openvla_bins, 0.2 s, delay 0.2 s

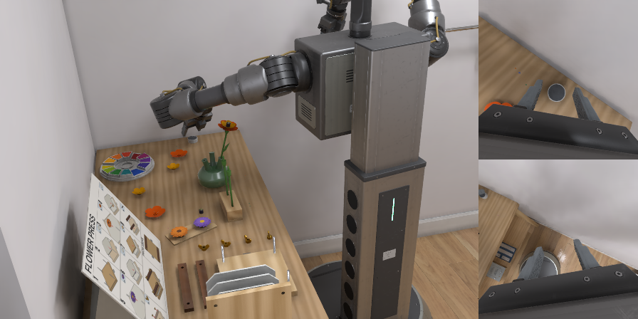R 326 -443 2043, -16 67 72, 65 -48 59, 59. L -192 -118 2171, -30 47 83, 82 -32 47, 60. Base. Camera 962, -6 -88 -47

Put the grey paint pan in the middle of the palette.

128 128 128 128 128 128 137 128 128 128 128 128 128 139 128 128 128
